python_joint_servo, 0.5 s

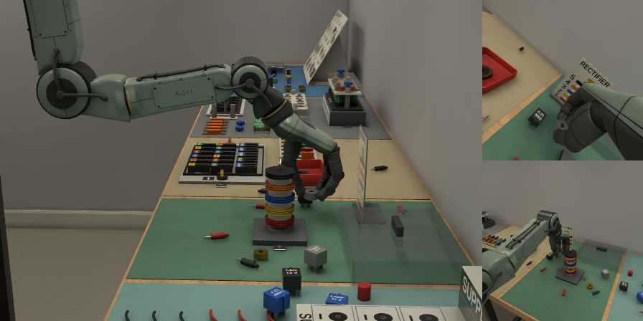R joints 6 -1 101 3 -63 -6, 573 -17 59, 0 0 -100, 100 -1 0, 20, tips 20 38 148, 28 77 149, 5 78 150, -17 73 146. Torso joints 821. Camera 320 -1326 515, 8 95 -29, 100 -9 0
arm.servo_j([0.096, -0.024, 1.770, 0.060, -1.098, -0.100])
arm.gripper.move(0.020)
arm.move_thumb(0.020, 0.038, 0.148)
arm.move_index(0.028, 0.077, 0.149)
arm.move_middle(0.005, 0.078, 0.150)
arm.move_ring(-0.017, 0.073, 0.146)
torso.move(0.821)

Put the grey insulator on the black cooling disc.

arm.servo_j([0.147, 0.017, 2.059, 0.106, -1.437, -0.156])
arm.gripper.move(0.005)
arm.move_thumb(0.022, 0.052, 0.143)
arm.move_index(0.027, 0.068, 0.147)
arm.move_middle(0.006, 0.071, 0.147)
